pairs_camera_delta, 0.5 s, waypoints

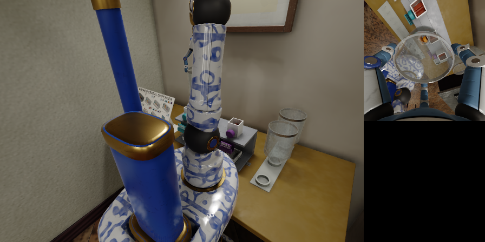R 88 -242 838, 9 86 51, 97 3 -23, 115, tips 0 -67 147, 57 32 147, -56 31 147. Base. Camera 716, -8 -85 -52

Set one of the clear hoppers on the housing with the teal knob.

position x=-55 y=-33 z=+89 rotation rx=+1.1 ry=-0.3 rz=+0.3 grip=-15 thumb thumb_x=+0 thumb_y=+13 thumb_z=+1 index index_x=-20 index_y=-11 index_z=+1 middle middle_x=+20 middle_y=-9 middle_z=+0 | base forward=+0 left=+0 turn_left=+0.0
